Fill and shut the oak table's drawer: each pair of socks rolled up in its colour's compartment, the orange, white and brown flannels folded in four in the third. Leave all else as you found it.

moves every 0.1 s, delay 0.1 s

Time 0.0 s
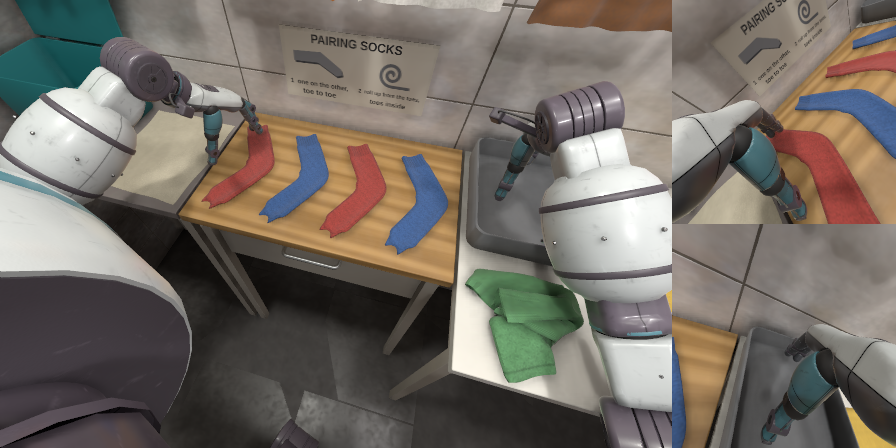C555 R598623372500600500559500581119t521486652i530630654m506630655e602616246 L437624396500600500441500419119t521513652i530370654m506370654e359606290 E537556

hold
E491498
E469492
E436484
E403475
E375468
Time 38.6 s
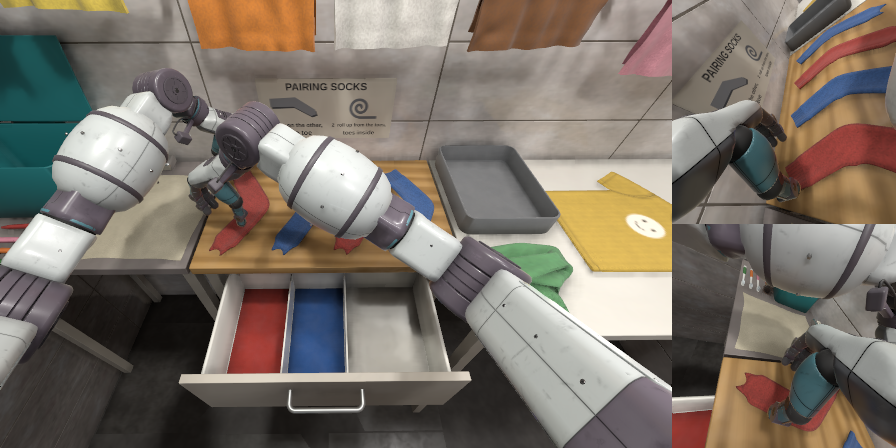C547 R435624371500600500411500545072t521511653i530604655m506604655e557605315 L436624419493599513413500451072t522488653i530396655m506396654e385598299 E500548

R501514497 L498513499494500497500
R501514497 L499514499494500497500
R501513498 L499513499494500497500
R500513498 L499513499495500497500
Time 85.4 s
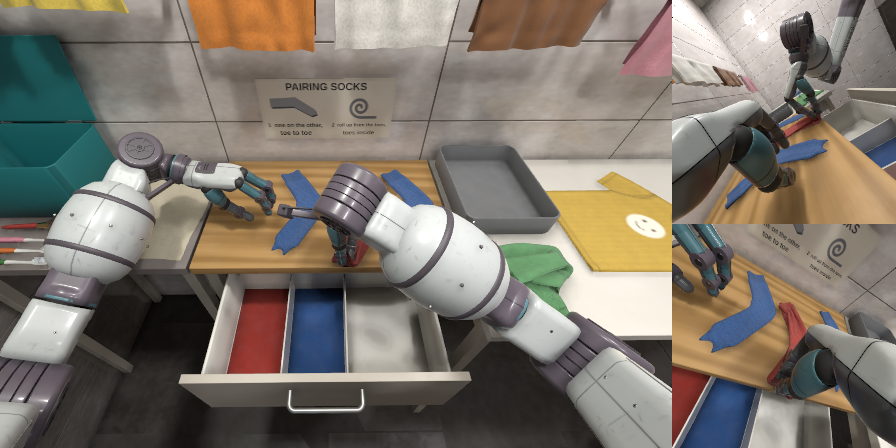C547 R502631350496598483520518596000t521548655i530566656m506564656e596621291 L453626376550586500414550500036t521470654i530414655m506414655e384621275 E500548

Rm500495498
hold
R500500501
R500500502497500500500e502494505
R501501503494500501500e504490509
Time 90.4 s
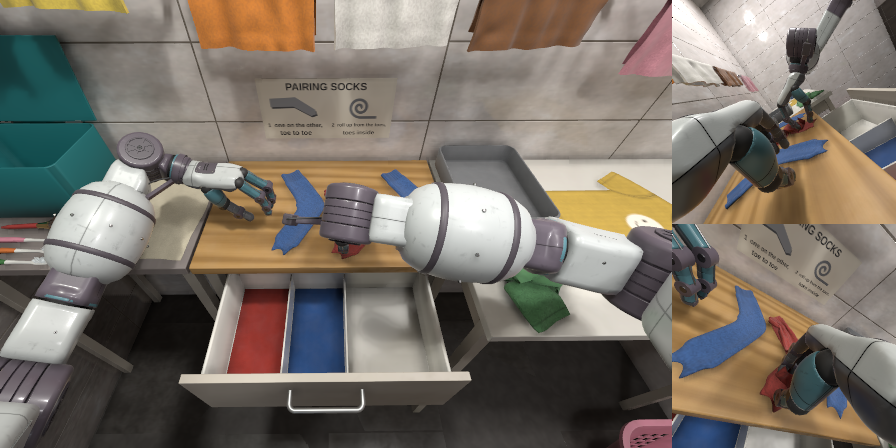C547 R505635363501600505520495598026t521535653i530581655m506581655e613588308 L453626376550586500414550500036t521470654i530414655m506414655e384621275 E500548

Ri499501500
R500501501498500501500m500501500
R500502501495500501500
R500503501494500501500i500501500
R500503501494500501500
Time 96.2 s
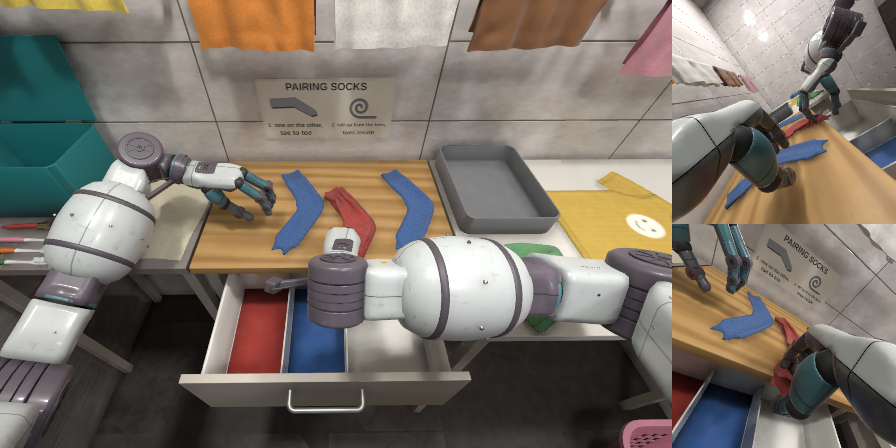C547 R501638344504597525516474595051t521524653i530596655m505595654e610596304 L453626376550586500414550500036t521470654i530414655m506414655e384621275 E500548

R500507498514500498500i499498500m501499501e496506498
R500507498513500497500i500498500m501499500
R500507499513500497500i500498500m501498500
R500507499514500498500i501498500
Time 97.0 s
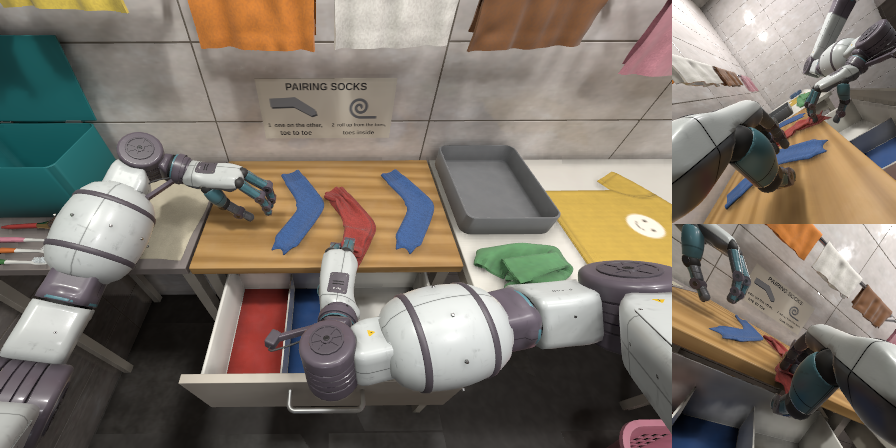C547 R501641345510578561513438577048t521524653i530592655m506593655e606602302 L453626376550586500414550500036t521470654i530414655m506414655e384621275 E500548

R501505501511500498500t500502500i500497500m500497500e499521483
R501502501505500499500t500503500i500498500m500499500e501515486
R501500502499500500500t500501500i500499500m500499500e503509490
R501498503497500501500t500503500i500497500m500496500e503507491
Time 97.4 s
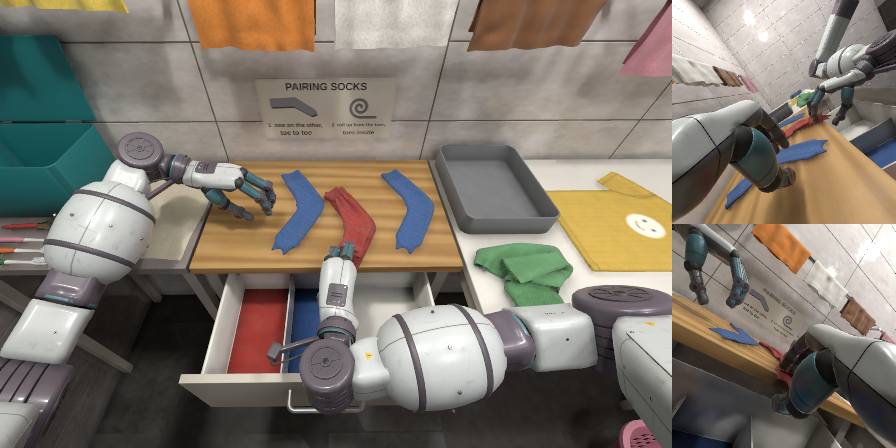C547 R501642345511573568512432572045t521526653i530591655m506592655e607609297 L453626376550586500414550500036t521470654i530414655m506414655e384621275 E500548

R501498503497500501500m500498500e504507491
R501498502497500501500t500501500i500499500m500499500e503507491
R501498502497500500500t500503500i500497500m500497500e502505493
R501497503497500500500t500505500i500495500m500495500
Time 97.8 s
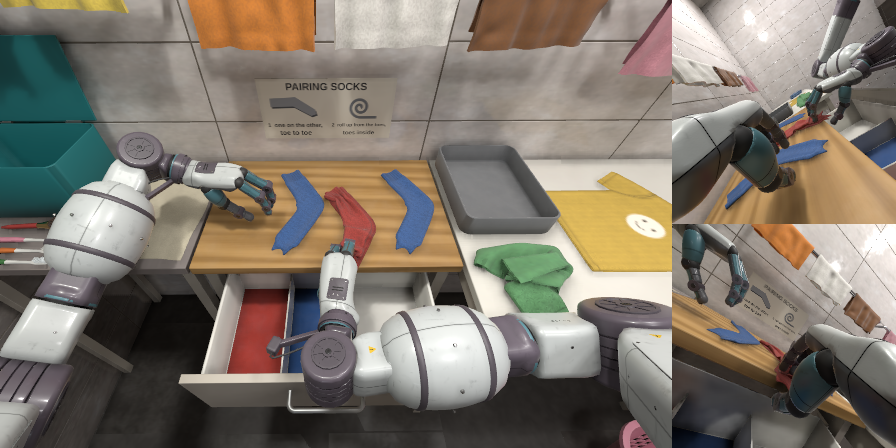C547 R502641346511576564513435575041t521528653i530589655m506589655e608612293 L453626376550586500414550500036t521470654i530414655m506414655e384621275 E500548

R501497503497500501500i500495500m500495500
R500498502497500501500t500505500i500494500m500495500
R500499501497500501500t500502500i500498500m500499500
R500499501t500506499i500495499m500497499
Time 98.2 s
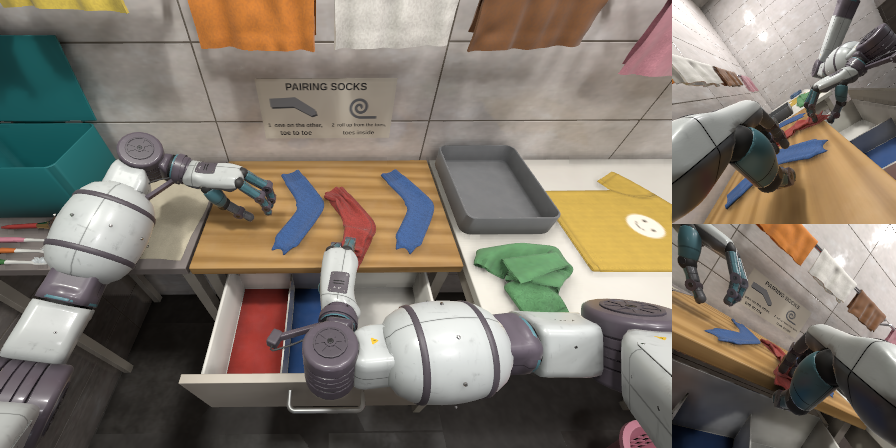C547 R502640347510579561513438578030t522533653i530583655m506584655e608611293 L453626376550586500414550500036t521470654i530414655m506414655e384621275 E500548

Rt500501500i500498500m500497500
Rt500503499i500496499m500498499
Rt500498500i500499500m500499500
Rt500499500m500498500
hold
Rm500498500
R500501499t500501501i500498500m500497500
R500501498501500499500t500502499m500498499
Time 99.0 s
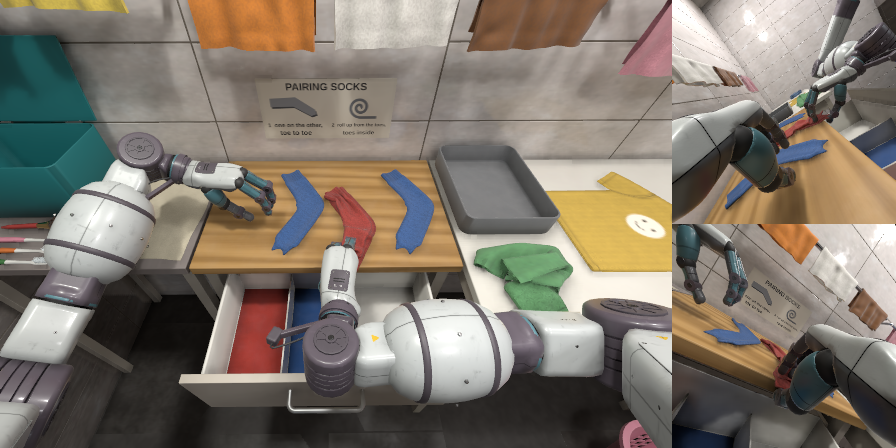C547 R502640347510579561513439578027t522535653i530581655m506582655e609611293 L453626376550586500414550500036t521470654i530414655m506414655e384621275 E500548

R500501496503500499500t499500500i500499500
R499501495504500500500t500501500i500499500e499506494
R500501495504500500500t500504500i500496499m500498500e499510491
R500500496504500499500t500499500i500498499m500500501e499511489
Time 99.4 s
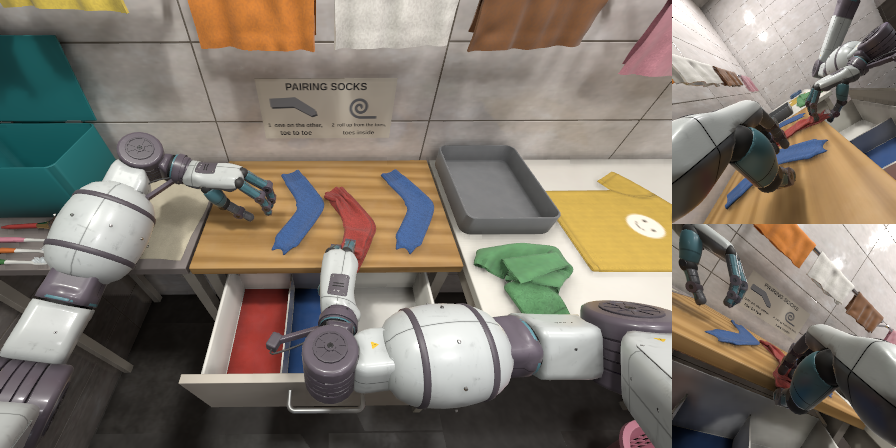C547 R502640345510576564513435575025t521536653i530581655m506581654e608613291 L453627376550586500414550500036t521470654i530414655m506414655e384621275 E500548

R500501496504500499500t500502500i500495500m500497500e499511489
R499500496505500499500t500503500m500495500e499510489
R500500497505500499500t500504499i500499499m500498499e499511489
R500499498t500499500i500498500m500499500e500510490
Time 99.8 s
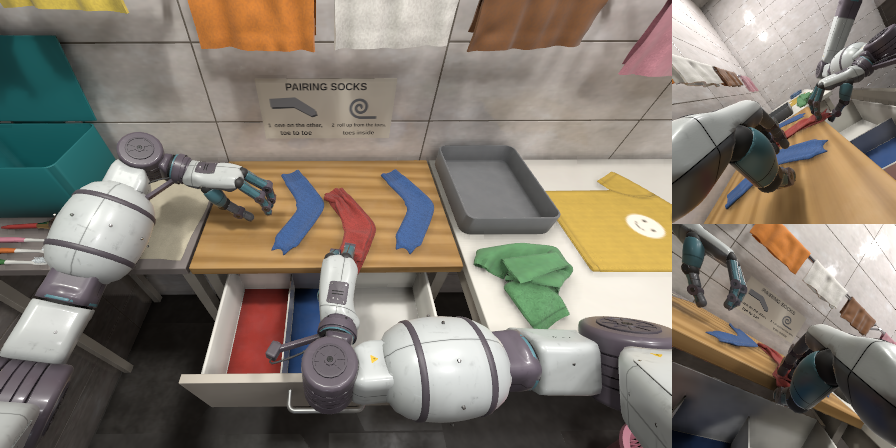C547 R501640344511572568512431571018t522539653i530577655m506578655e608618287 L453627376550586500414550500036t521470654i530414655m506414655e384621275 E500548

R500499499503500500500t500501500i500499500m500498500e500509490
R500498499503500500500t500503500i500497500m500498500e500508490
Rt501509498i500494498m500496499e500506491
R500499500501500499500t500500501i500499500m500499500
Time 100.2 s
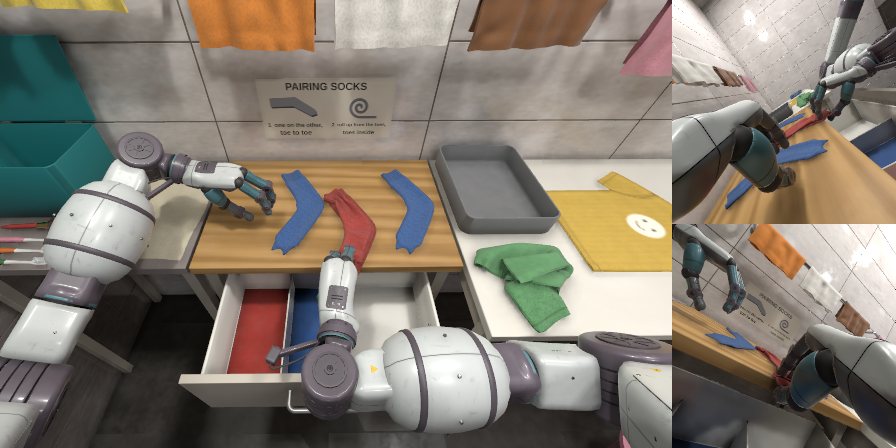C547 R501639343512569571512428568014t522541653i530575654m506576655e608621283 L453626376550586500414550500036t521470654i530414655m506414655e384621275 E500548

Rt499500500i500499500m500499500
R500500500t499496501i500503501
hold
hold
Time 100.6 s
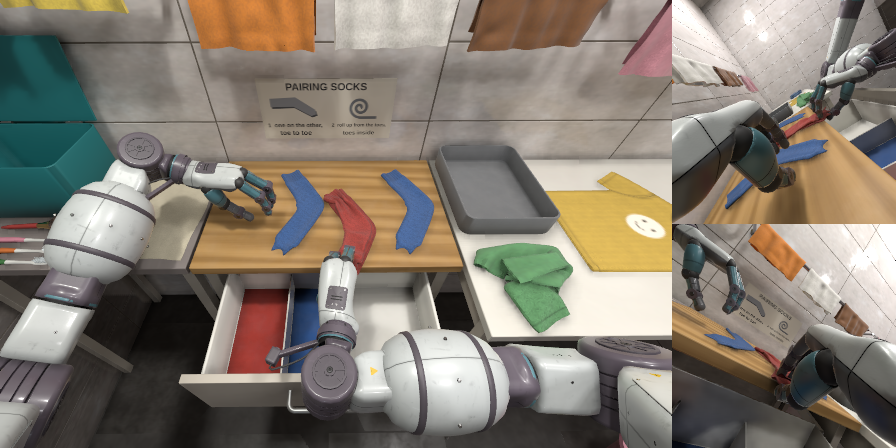C547 R502639343512569572511427568012t521542653i530574654m506575654e608621283 L453627376550586500414550500036t521470654i530414655m506414655e384621275 E500548

hold
hold
R500499501i500499500e500503496
R500498502501500500500t500504500i500496500m500496500e500506492
R501497502t500505500i500495500m500495500e500507490
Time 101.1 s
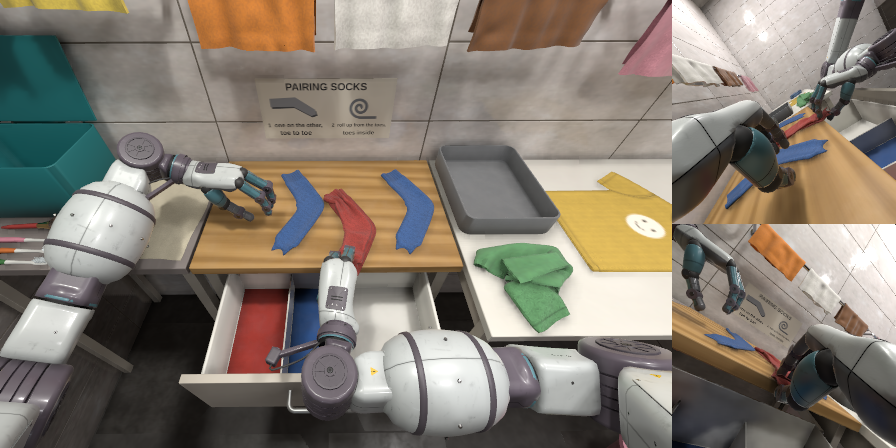C547 R502639344512569572511427568014t521541653i530575655m506575654e608623281 L453627376550586500414550500036t521470654i530414655m506414655e384621275 E500548

R501497502501500500500i500495500m500495500e500506491
Rt500504500i500495500m500495500e500504495
R500500500501500500500t500504500i500495500m500495500
Rt500504500i500494500m500495500
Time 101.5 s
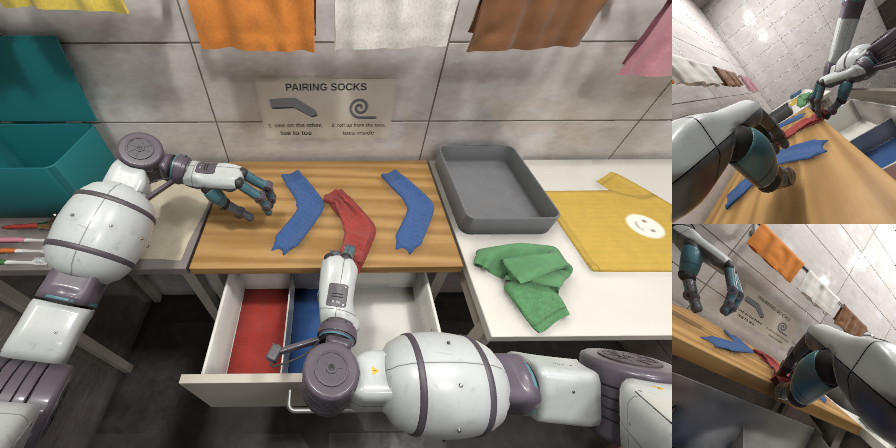C547 R502637344512568573511426567001t521546653i530568655m506568655e608624279 L453627376550586500414550500036t521470654i530414655m506414655e384621275 E500548

Rt500505500i500494500m500495500
Rt500506500i500493499m500494500
Rt500503499i500496499m500498499
Rt501509497i499492497m500496498
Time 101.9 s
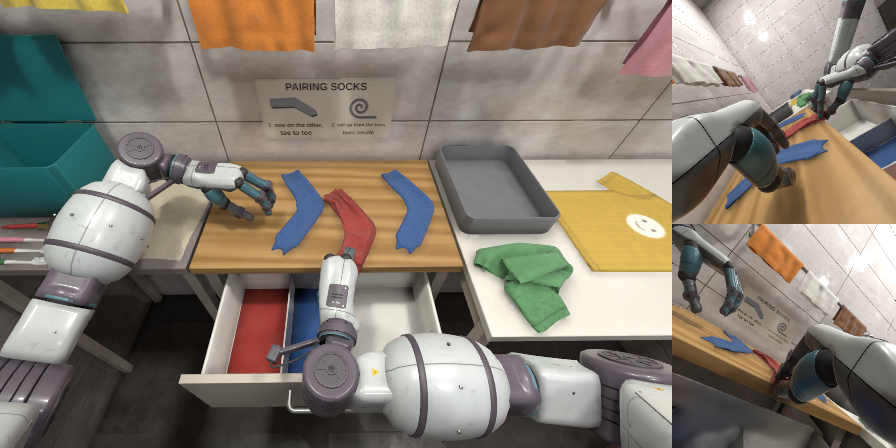C547 R502637344512567573511426566000t521546655i530566656m506564656e608624279 L453626376550586500414550500036t521470654i530414655m506414655e384621275 E500548

Rt501513497i499491497m500495498
hold
hold
Rt502513496
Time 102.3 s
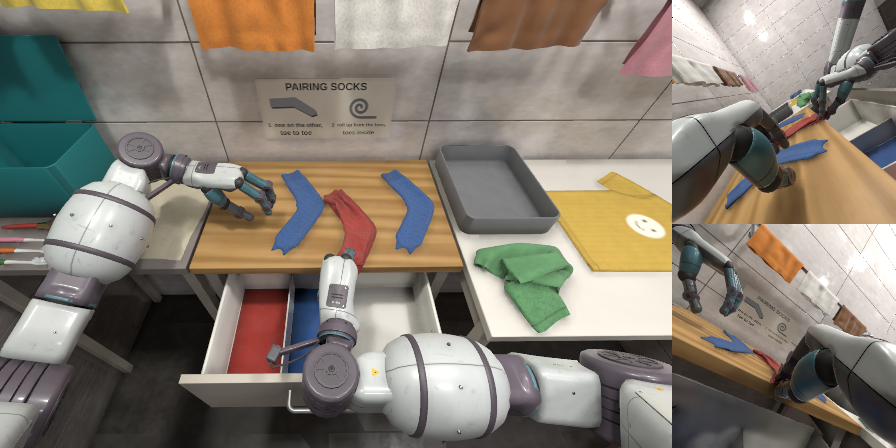C547 R502637344512567573511426566000t520545655i530564655m505563656e608624279 L453626376550586500414550500036t521470654i530414655m506414655e384621275 E500548

hold
R500499501497500501500
R501498502494500501500
R501496503491501502500
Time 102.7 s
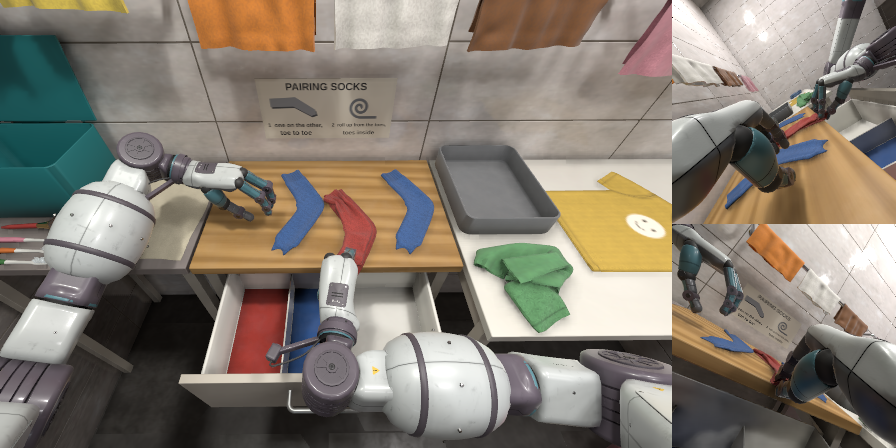C547 R502637345512570570512429569000t520545655i530564655m505563655e608624279 L453626376550586500414550500036t521470654i530414655m506414655e384621275 E500548

R501495503488501502500
R501494503486501503500e497497507
R501494503486501503500e497496508
R501494504486501503500e496497507
